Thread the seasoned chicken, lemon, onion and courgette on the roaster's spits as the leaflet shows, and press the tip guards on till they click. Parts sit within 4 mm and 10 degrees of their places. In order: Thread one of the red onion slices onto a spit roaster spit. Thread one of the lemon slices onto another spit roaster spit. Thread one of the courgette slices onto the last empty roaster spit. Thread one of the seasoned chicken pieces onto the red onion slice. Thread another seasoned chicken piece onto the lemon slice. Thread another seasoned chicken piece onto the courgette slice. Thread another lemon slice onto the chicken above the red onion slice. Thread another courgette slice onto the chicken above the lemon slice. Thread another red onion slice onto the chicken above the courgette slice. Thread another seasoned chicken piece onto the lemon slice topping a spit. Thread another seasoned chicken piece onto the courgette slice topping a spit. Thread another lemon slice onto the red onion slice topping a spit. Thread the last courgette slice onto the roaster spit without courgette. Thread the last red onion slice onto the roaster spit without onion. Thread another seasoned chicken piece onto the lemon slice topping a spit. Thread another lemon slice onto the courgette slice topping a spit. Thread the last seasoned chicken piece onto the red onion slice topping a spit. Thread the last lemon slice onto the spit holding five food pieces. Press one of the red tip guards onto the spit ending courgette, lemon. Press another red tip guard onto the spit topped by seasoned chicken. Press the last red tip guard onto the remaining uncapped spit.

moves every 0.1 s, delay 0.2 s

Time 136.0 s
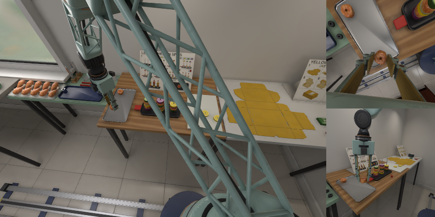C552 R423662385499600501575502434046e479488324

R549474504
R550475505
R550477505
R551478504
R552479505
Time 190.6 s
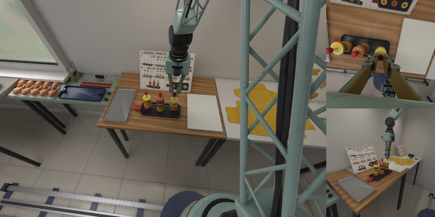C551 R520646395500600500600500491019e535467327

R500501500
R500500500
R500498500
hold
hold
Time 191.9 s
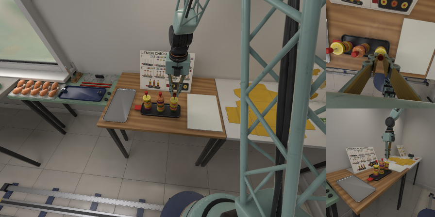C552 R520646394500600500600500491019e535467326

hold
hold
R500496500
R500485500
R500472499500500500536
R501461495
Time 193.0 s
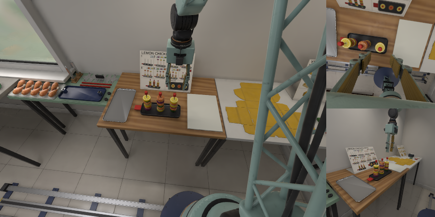C552 R521625389500600501600500491070e539456311

R502493490
R502496493
hold
hold
hold
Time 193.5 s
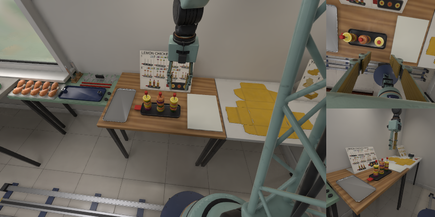C552 R522620382500600501600500491070e541451301

hold
hold
hold
hold
hold
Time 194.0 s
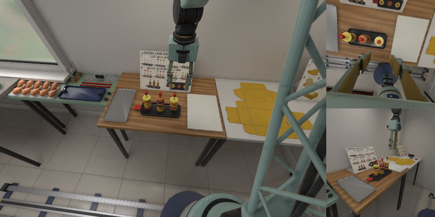C552 R522620382500600500600500491070e541451301

hold
hold
hold
hold
hold
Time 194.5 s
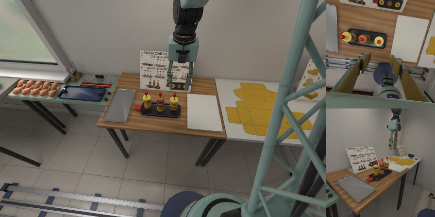C552 R522620382500600500600500491070e541451301

done
